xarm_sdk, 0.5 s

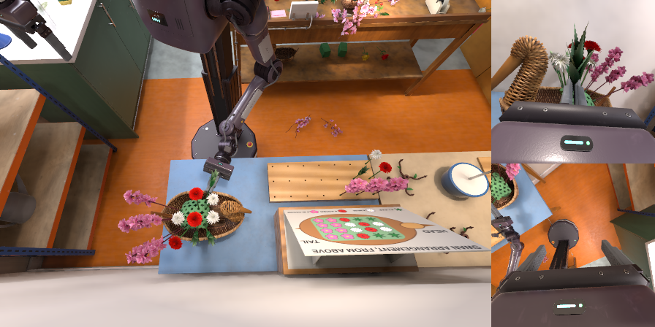R 401 -192 537, 0 -1 -100, 0 -100 1, 110. L 509 267 151, 98 10 17, 7 -98 19, 3. Base. Camera 659 493 960, -34 -16 -92, -39 92 -2
right.set_servo_cartesian([400.7, -191.9, 536.5, 179.7, -0.1, 0.0])
right.set_gripper_position(850)
left.set_servo_cartesian([508.6, 267.5, 150.8, 48.2, -75.1, 136.6])
left.set_gripper_position(20)
base.move(0.0, 0.0, 0.0)

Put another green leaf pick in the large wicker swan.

right.set_servo_cartesian([401.5, -192.1, 536.3, 179.7, -0.1, 0.0])
left.set_servo_cartesian([525.4, 264.3, 129.0, 48.5, -75.2, 136.3])
left.set_gripper_position(3)
base.move(0.1, -0.1, 0.0)
